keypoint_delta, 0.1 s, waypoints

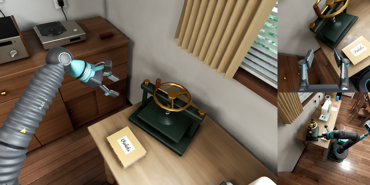R -64 487 499, 67 69 26, 7 29 -95, 60. Camera 721, 5 72 69, 100 -6 0

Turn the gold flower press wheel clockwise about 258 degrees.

R548495494514473510542455510
